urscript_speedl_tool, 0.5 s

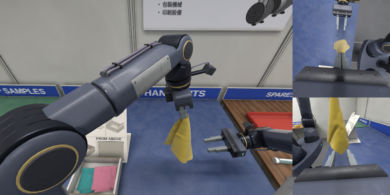R 268 518 341, -97 24 0, 0 0 100, 35. L 124 324 332, 25 97 0, 0 0 -100, 1. Base. Camera 1512, 0 61 80, 100 0 0

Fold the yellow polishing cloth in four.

speedl(in_tool([0.000, 0.000, 0.000, 0.00, 0.00, 0.00]), a=5) # right
rq_move(174) # right
speedl(in_tool([-0.001, 0.000, -0.001, 0.00, 0.00, 0.00]), a=5) # left
rq_move(255) # left
set_base([0.000, 0.000, 0.000])
